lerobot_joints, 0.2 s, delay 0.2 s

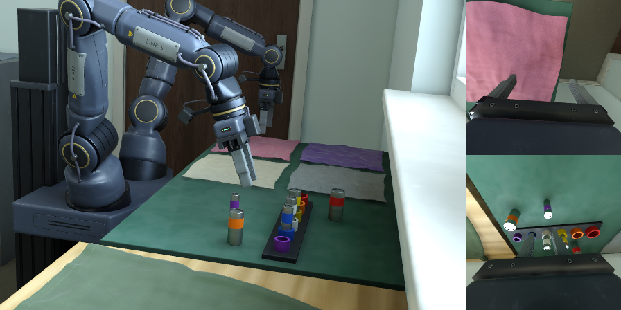R joints 5 9 -14 90 -12 56 -17, 485 -398 884, 34 -1 -94, 0 100 -1, 36. L joints 11 8 -5 100 -20 67 -9, 391 371 830, 0 0 -100, 0 100 0, 110. Torso joints 312. Base. Camera 678 -1469 1206, -20 95 -25, 97 22 6
{"right_j1.pos": 5.0, "right_j2.pos": 9.4, "right_j3.pos": -13.6, "right_j4.pos": 90.0, "right_j5.pos": -11.7, "right_j6.pos": 55.5, "right_j7.pos": -17.3, "right_grip.pos": 33, "left_j1.pos": 11.4, "left_j2.pos": 8.0, "left_j3.pos": -5.0, "left_j4.pos": 100.2, "left_j5.pos": -20.1, "left_j6.pos": 67.4, "left_j7.pos": -9.3, "left_grip.pos": 100, "t1.pos": 312.3, "forward.pos": 0.0, "left.pos": 0.0, "turn_left.pos": 0.0}

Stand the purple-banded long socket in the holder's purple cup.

{"right_j1.pos": 5.2, "right_j2.pos": 7.1, "right_j3.pos": -14.1, "right_j4.pos": 99.8, "right_j5.pos": -13.2, "right_j6.pos": 48.2, "right_j7.pos": -16.0, "right_grip.pos": 33, "left_j1.pos": 11.4, "left_j2.pos": 8.0, "left_j3.pos": -5.0, "left_j4.pos": 100.2, "left_j5.pos": -20.1, "left_j6.pos": 67.3, "left_j7.pos": -9.2, "left_grip.pos": 100, "t1.pos": 312.2, "forward.pos": -0.1, "left.pos": 0.2, "turn_left.pos": 0.0}
